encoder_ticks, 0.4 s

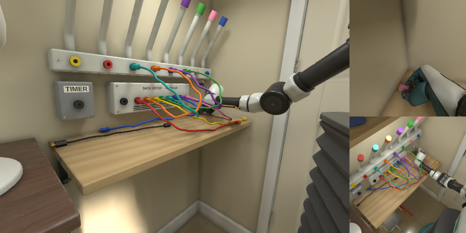R joints 44 30 46 -19 -50 112, 617 -644 794, 64 -14 -75, -19 -98 1, 5, tips 16 34 124, 15 64 125, 7 44 69, -10 41 61, -21 40 55. Torso joints 255. Base. Camera 299 355 979, 43 -88 -20, -89 -45 3
2546,2394,2567,1837,1482,3317,5,16,34,124,15,64,125,7,44,69,-10,41,61,-21,40,55,255,0,0,2048

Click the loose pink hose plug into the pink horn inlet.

2539,2399,2592,1863,1437,3279,0,15,37,123,15,61,124,7,44,68,-10,41,61,-21,40,54,255,0,0,2048
